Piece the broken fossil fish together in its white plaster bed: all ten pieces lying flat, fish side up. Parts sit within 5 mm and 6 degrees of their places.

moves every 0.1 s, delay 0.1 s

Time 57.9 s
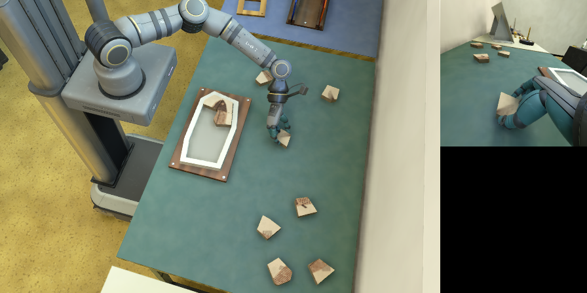C561 R556755401541583463434500425026t513511604i512563605m505536559e485690468

Rm500500497
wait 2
R500492500m500500497
R499484499500499499500
R495475498500496499500
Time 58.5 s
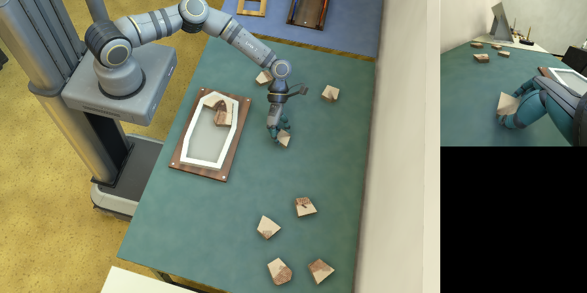C561 R556754401542583463434500425026t513511604i512563605m505537555e485689469

R490470496500491500500
R482469493500483500500m500501499
R473472489500475500500
R464481486500467500500
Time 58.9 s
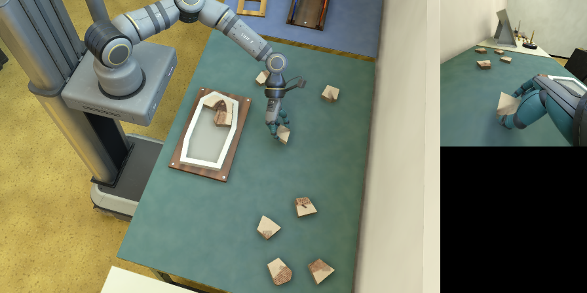C561 R552745400546583469443501418026t513511604i512563605m505537553e479678476

R458491483499462500500
R454497481499459501500
R453500481499458501500
R454500482499458501500
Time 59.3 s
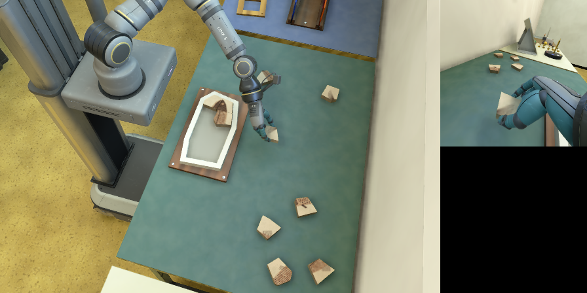C561 R540742395555583491482500402026t513511604i512563605m505537553e474656471

R456500484500457500500e494441418
R458498485500456499500e494458419
R459498486501456499500e495474425
R458498486501456499500e498488433
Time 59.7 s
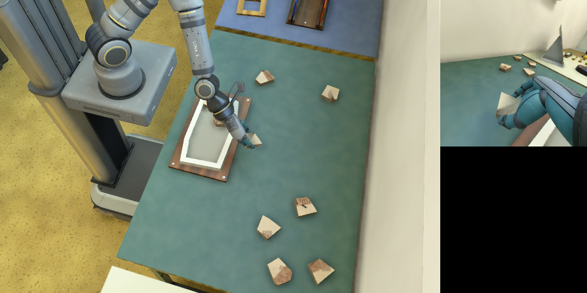C561 R525742390552584515530499405026t513511604i512563605m505537553e472640446

R458499485502457500500e503500441
R457501484502457501500e509511447
R457503483501458501500
R460505484501462501500
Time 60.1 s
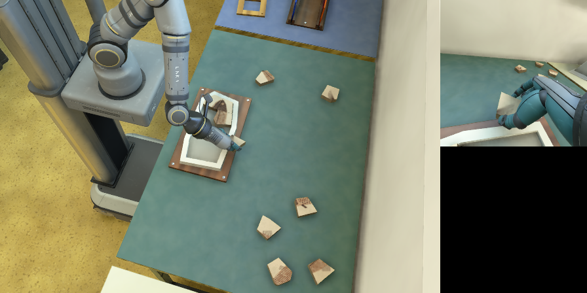C561 R511742387539584539572499430026t513511604i512563605m505537553e474641428

R465505486501467501500
R474505489501475501500
R482504492500482501500
R490505495
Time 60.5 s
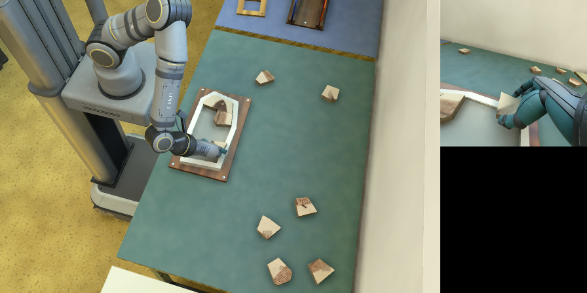C561 R500743384522583551592500460026t513511604i512563605m505537553e476648417

R495505497
hold
hold
hold
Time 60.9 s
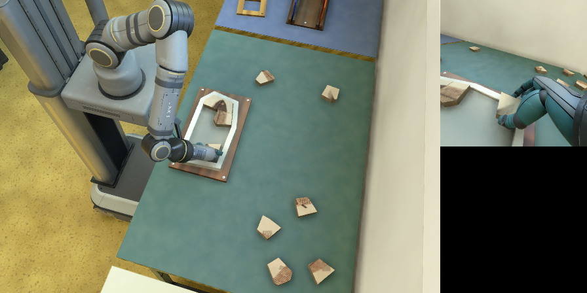C561 R498745383519584551594500465026t513511604i512563605m505537553e477649416

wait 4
R501500500501499500500
R501501501
R501502501501499501500
R500504501
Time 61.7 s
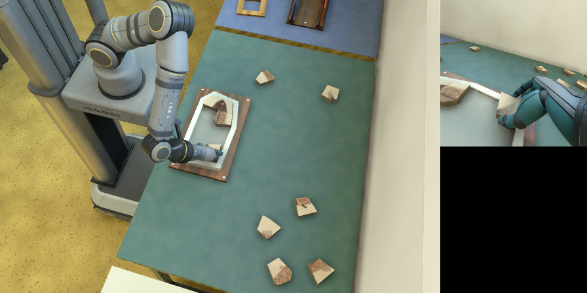C561 R498745383519583552594500466026t513511604i512563605m505537553e477650416

R500505500
R500506500
R500506499
R500505500
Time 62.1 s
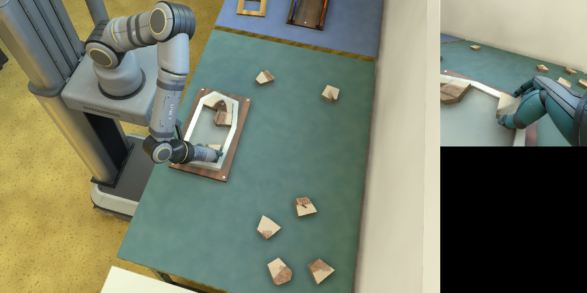C561 R498747383518583553594501466026t513511604i512563605m505537553e478651415

R500505500
R500506500
R501506499
R501506498
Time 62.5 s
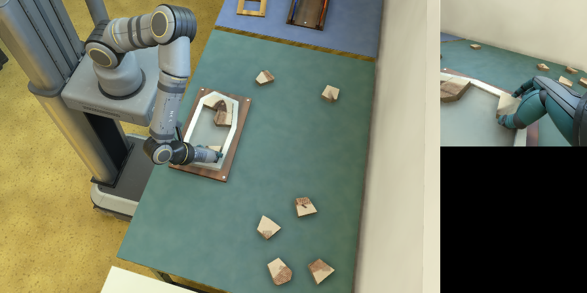C561 R498749383518583553594501466026t513511604i512563605m505537553e478652414

R501505498
R501504498
hold
hold
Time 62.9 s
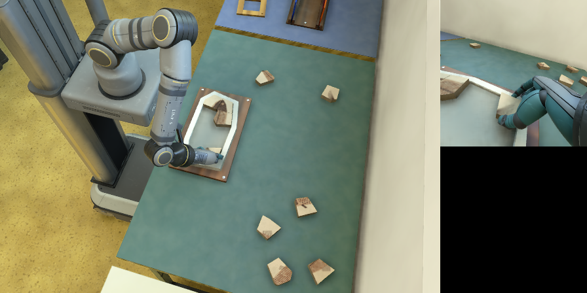C561 R499750383518583553594501466026t512511604i512563605m505537553e479653413

hold
Rt500510499i501490498
Rt500501500i500500501
Rt500499500i500501500
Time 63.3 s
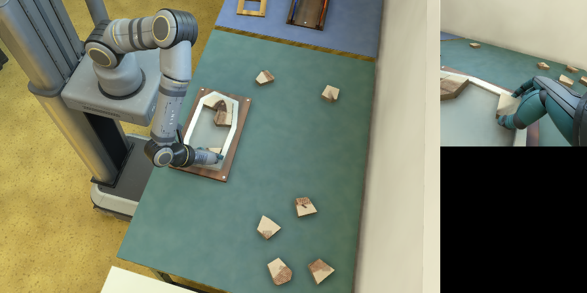C561 R499750383518583552594501466028t512510604i513563605m505537553e479653413

Rt500499500i500502500
Rt500499500i499503500
Rt500499500i499504500
Rt501497500i500509500m500499503
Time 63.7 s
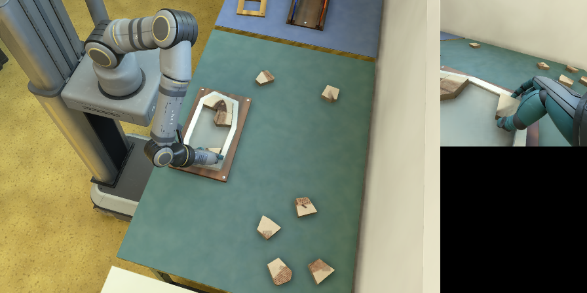C561 R499750383518583552594501466031t512507604i513564605m505537553e479653413

Ri500510500m500500505
Rt500499500i500510500m500500505
Rt500501500m500500505
Rt500502500m500500504
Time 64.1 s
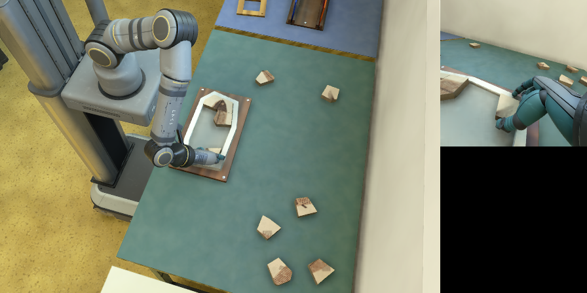C561 R499750383518583552594501466037t513506604i513574605m505537559e479654413

Rm500500503
Rm500500502
Ri500500499
hold
Ri500499500
R500499500t500496500i500501500
R500492500t500491500i500507501
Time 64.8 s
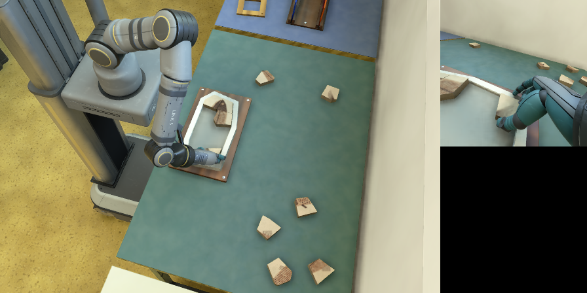C561 R499751383518583552594501466036t513507604i513574605m505537562e479654413

R500485499t500490500i500509500e497492507
R502477493501502500500i500506500
R503475485501505500500
R506481471501508499500
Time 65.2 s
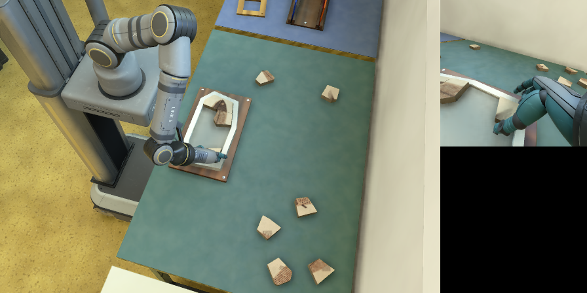C561 R499746382518583553594501465050t513497604i513583605m505537562e477650415

R509489458500512499500
R512496445500515499500
R513499437500518500500
R514500432501520499500e501521476
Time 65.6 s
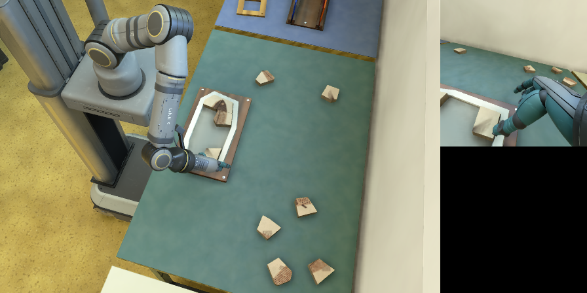C561 R502742368526583550588501453051t513496604i513583605m505537562e476652410

R515500430501521499500
R515500430500521499500
R515501430500521499500
R515505430500521499500
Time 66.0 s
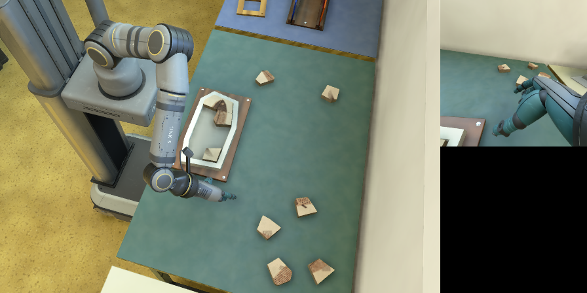C561 R507742345537582544576501435051t513496604i513583605m505537562e476660401

R515509431500521499500
R514514438499519499500
R512516447499517499500
R509515460499513499500
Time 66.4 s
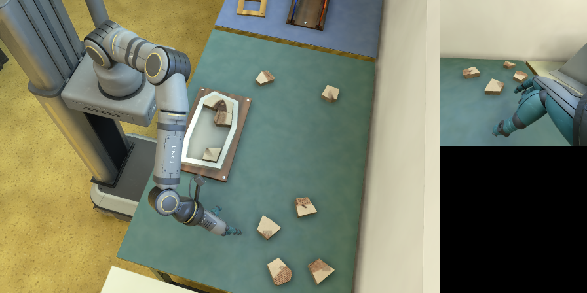C561 R511745323546582535560501420051t513496604i513583605m505537562e473670393

R507511472499509499500
R504507484
R502503492
hold
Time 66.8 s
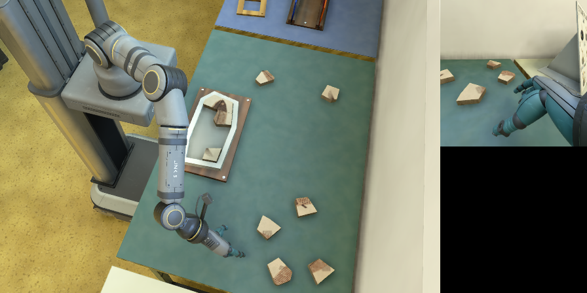C561 R513749314550581530552500414051t513496604i513583605m505537562e471675389

R501500499500501500500
hold
hold
hold
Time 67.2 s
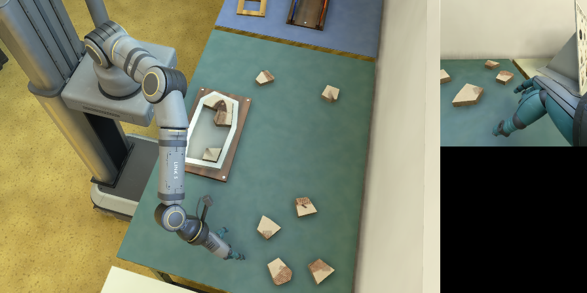C561 R514749313550581530551500414051t513496604i513583605m505537562e471675389

B503500500
B512500500
B525500500
B539500500
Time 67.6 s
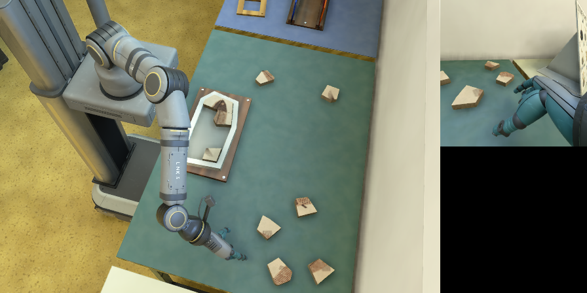C561 R518748312550581530551500414051t513496604i513583605m505537562e476675388

B550500500
B557500500
B561500500
B563500501
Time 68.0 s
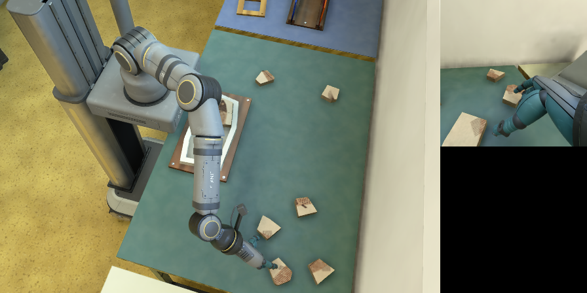C561 R541749305550581530551500414051t513496604i513583605m505537562e499675381

B562500501
B556500500
B548500500
B538500500
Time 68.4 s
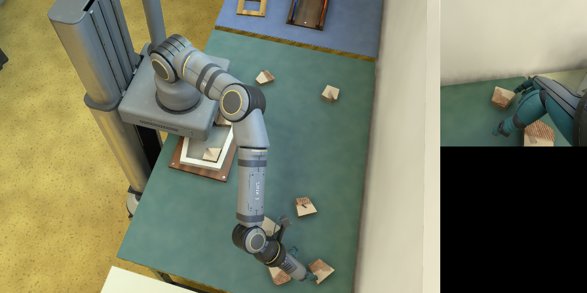C561 R565749298550581530551500414051t513496604i513583605m505537562e522675375

B526500500
B512500500
hold
hold
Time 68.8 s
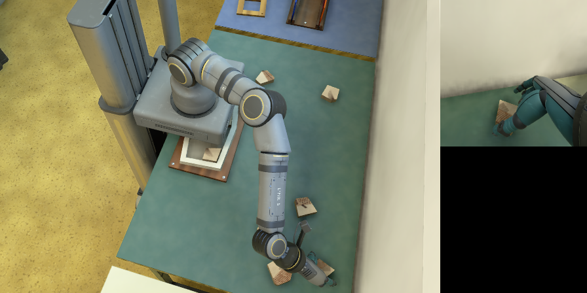C561 R571749297550581530551500414051t513496604i513583605m505537562e529675373

hold
hold
hold
hold
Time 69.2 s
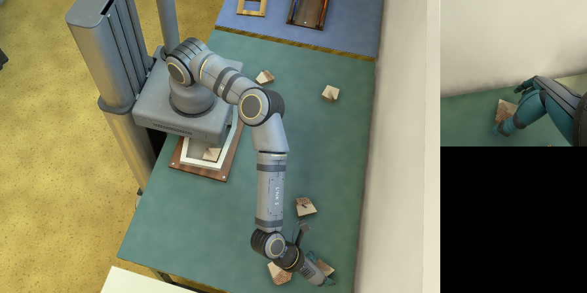C561 R571749297550581530551500414051t513496604i513583605m505537562e529675373

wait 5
R500505500t500504500i500495500
R500510500500499500500t500505500i500494500
R500515500t500505500i500495500
R500517500t500505500i500495500
R500514500t500505500i500494500
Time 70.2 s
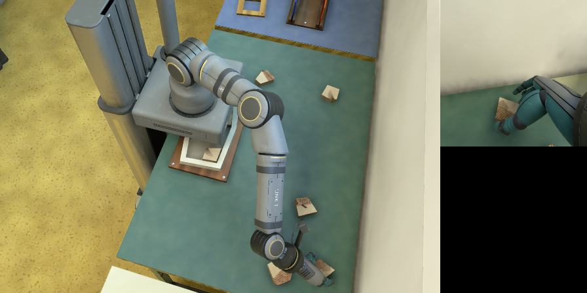C561 R571752297550581530552500414042t513502605i513577605m505537562e528678372

R499510500i500495500
Rt500504500i500495500
R500502500t500503500i500495500
Rt500503500i500495500
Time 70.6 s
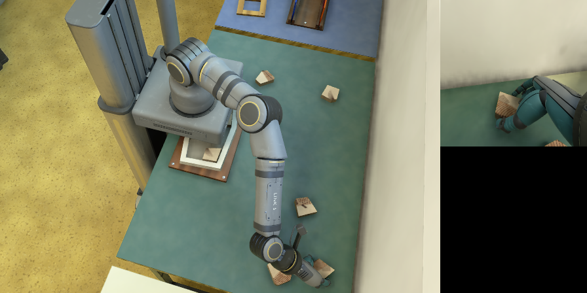C561 R571755297550581530552500414034t513507605i513570605m505537562e528679371

Rt500503500i500495500
Rt500502500i500497500
Rt500509499i500491499m500500499
Rt501517498i502484497m500500497
Rt501519498i502481497
Rt501521497i502480496m500500497
Rm500500497
hold
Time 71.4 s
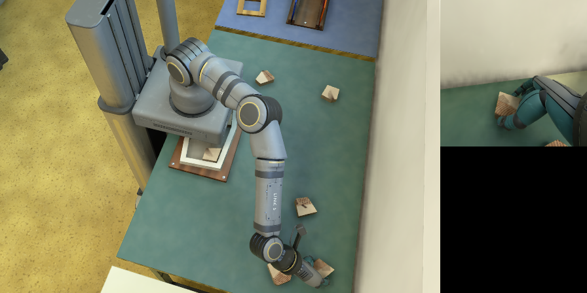C561 R571755297550581530552500414029t513509604i513566605m505537557e528680371

Ri502480496m500500497
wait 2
R500492500m500500498
R500484502
R499475508500498500500
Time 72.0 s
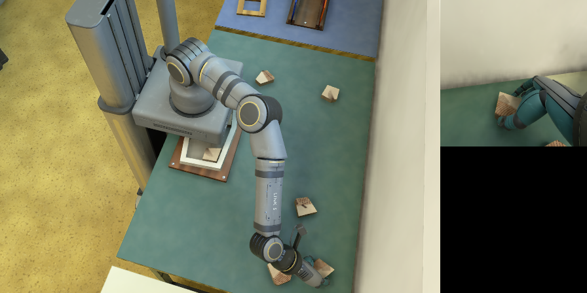C561 R571753297550581530552500414029t512509604i513566605m505537554e528678372

R498471517500497500500m500501499
R496469531500494500500
R496472546500491500500
R494481560500488500500e510463531
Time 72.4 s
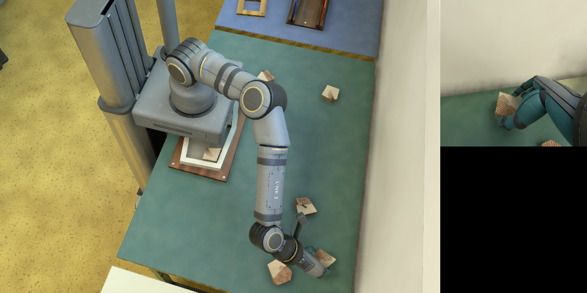C561 R570744305548582532556500417030t512509604i513566605m505538553e530668377

R493490570500486500500e509465534
R492496576500484500500e507469534
R492499579501484500500e504471533
R492500580501483500500e502473532
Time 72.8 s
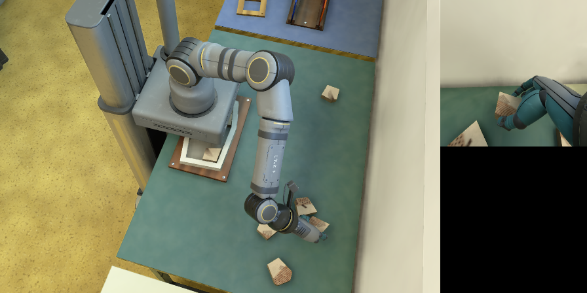C561 R568742329543582539569499427030t512509604i513566605m505538553e533657388

R491500580501483500500e500474532
R491500579501483500500
R491500579501484500500
R492501579500484500500
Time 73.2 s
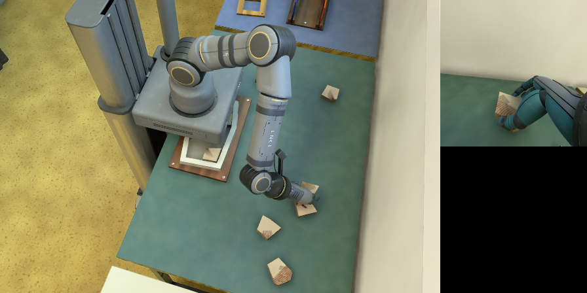C561 R565742355535581546580499441030t512509604i513566605m505538553e532648399

R492501578500484500500e492480531
R493502571500485501500e493484528
R493502560501487501500
R495502545501490501500
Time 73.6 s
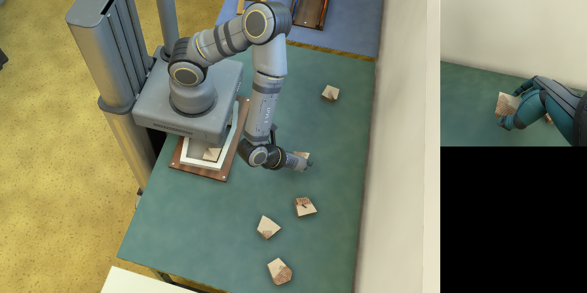C561 R563742379527582551589499454030t512509604i513566605m505538553e530642408

R496502531501493500500
R498501518
hold
hold
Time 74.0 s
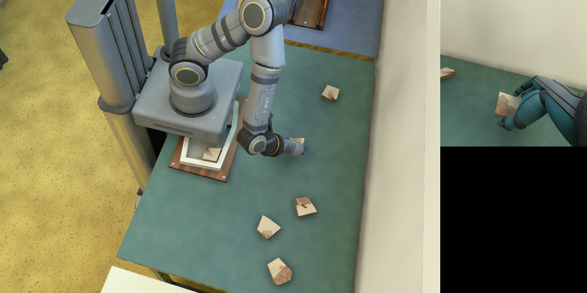C561 R562743387524581553592500460030t512509604i513566605m505538553e529640411

hold
hold
B499500500
B493500500
Rt503521497 B481500500
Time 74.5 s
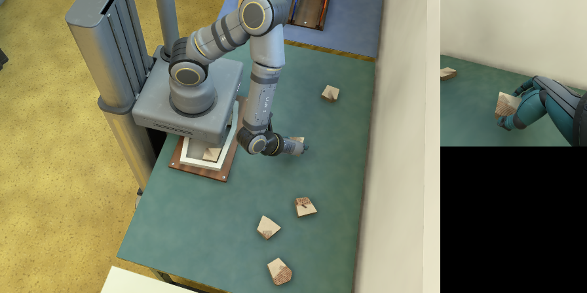C561 R561743387524581553592500460030t512509604i513566605m505538553e528640411

R499499500 B467500500
B455500500
B446500500
B440500500
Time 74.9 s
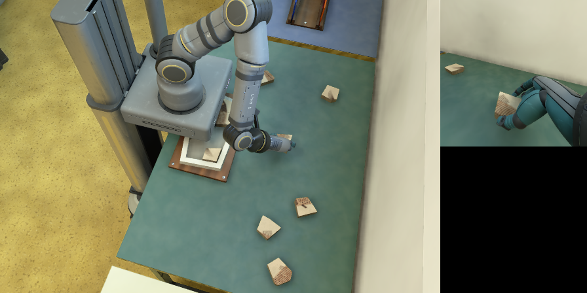C561 R547743391523581553592500460030t514509605i513566605m505538553e511640416

B437500500
B437500500
B441500500
B447500500
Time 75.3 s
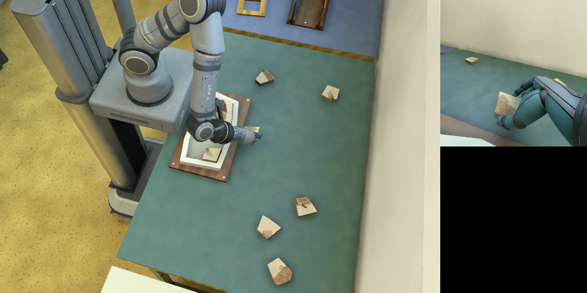C561 R521743399524581553592500460030t514509605i513566605m505538553e486640423

B457500500
B469500500
B483500500
hold
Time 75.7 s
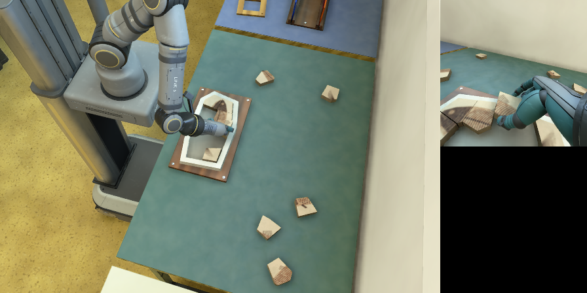C561 R505743403524581553592499460030t514509605i513566605m505538553e472640427

Rt501521497
hold
hold
hold
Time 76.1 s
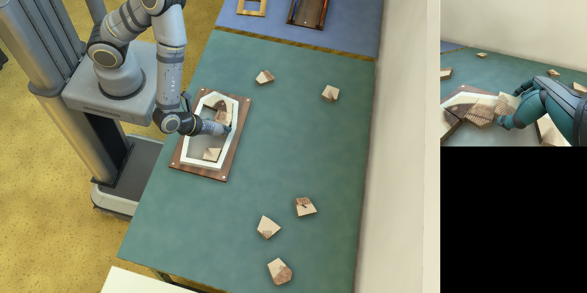C561 R505743403524581553592500460030t514509605i513566605m505538553e472640427

hold
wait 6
R500502500t500521497
R500504500499500499500
R500506500
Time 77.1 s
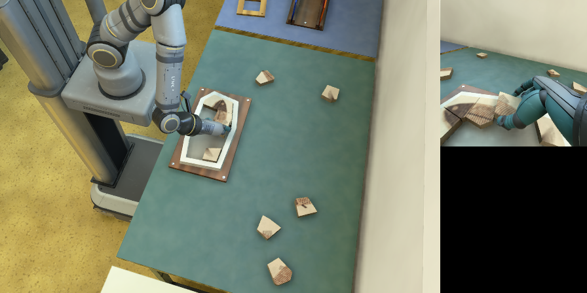C561 R505743403524581553592500460030t513509605i513566605m505538553e473641427

R500507500499500498500
R500507500
R499507500499500499500
R500506500
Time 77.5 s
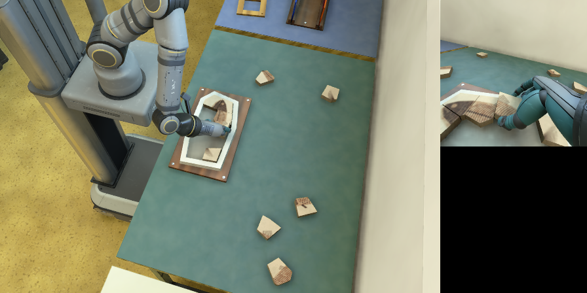C561 R505746404525581552592498460030t512509605i513566605m505538553e474643426

R500505500
R500505500
R500505500
R500506500
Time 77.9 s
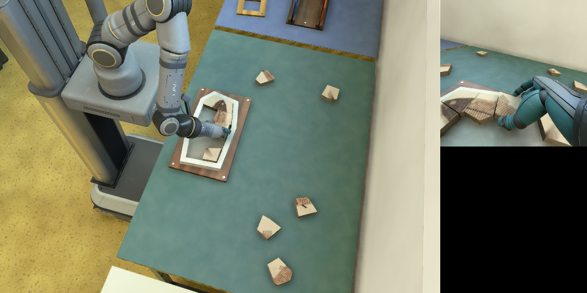C561 R505748404525582552592497460030t512509605i513566605m505538553e476644425

R501506500
R501506500
R502505501
R502504501
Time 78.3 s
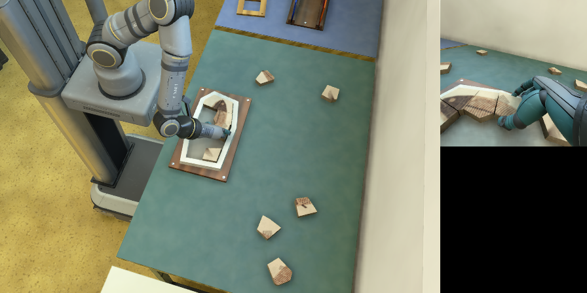C561 R505750404525582552592497460030t512509605i513566605m505538553e477646425

R502502501
R501501501
hold
hold
